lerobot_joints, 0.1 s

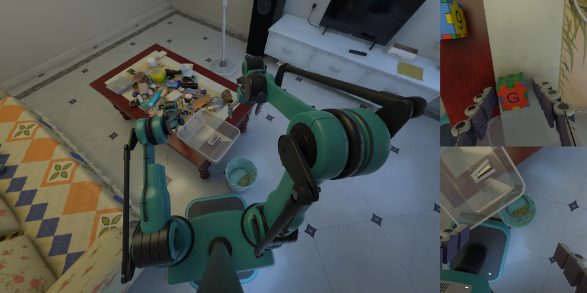R joints 2 15 118 0 90 -2, 515 -192 378, 0 0 -100, 0 -100 0, 116. L joints 1 78 135 3 92 52, 698 171 31, -4 -5 -100, 80 -61 0, 57. Torso joints 10. Camera 39 -9 988, 46 -7 -88, -14 -99 0
{"right_j1.pos": 1.7, "right_j2.pos": 15.1, "right_j3.pos": 117.7, "right_j4.pos": 0.0, "right_j5.pos": 89.9, "right_j6.pos": -1.7, "right_grip.pos": 100, "left_j1.pos": 0.6, "left_j2.pos": 77.8, "left_j3.pos": 135.5, "left_j4.pos": 3.1, "left_j5.pos": 92.0, "left_j6.pos": 52.2, "left_grip.pos": 49, "t1.pos": 9.7}

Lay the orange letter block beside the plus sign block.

{"right_j1.pos": 1.7, "right_j2.pos": 15.2, "right_j3.pos": 117.7, "right_j4.pos": 0.0, "right_j5.pos": 89.9, "right_j6.pos": -1.7, "right_grip.pos": 100, "left_j1.pos": 0.6, "left_j2.pos": 77.9, "left_j3.pos": 135.2, "left_j4.pos": 3.1, "left_j5.pos": 92.3, "left_j6.pos": 52.2, "left_grip.pos": 14, "t1.pos": 9.7}
